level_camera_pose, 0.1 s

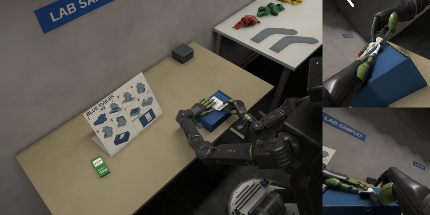R 289 1228 1051, -62 51 59, -5 -79 62, 7, tips 15 31 124, 15 62 125, 7 43 74, -10 40 66, -22 38 59. L 174 1316 1057, 29 91 29, -66 41 -63, 29, tips 56 -104 75, 27 -143 97, 4 -153 102, -18 -144 98, -40 -123 85. Base. Camera 2186, -5 76 65, 100 7 0
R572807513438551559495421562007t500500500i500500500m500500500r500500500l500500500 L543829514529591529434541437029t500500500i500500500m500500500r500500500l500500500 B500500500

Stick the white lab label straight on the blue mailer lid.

R573807512438551559494421562007i500501500l501500500 L543833513525594523432534435015i499512511m499511512r503509509
